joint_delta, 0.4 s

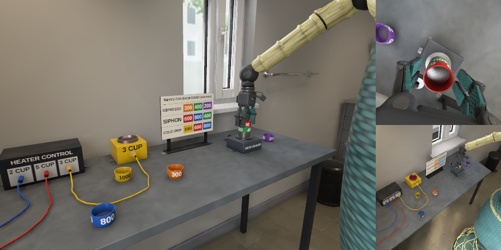R joints 142 45 12 104 -58 -52 19, 702 -450 133, 1 0 -100, -8 100 0, 79. Torso joints 640. Base. Camera 125 423 376, 73 -64 -24, -66 -75 0

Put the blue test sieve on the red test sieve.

R518502504503504482501502 B500500500
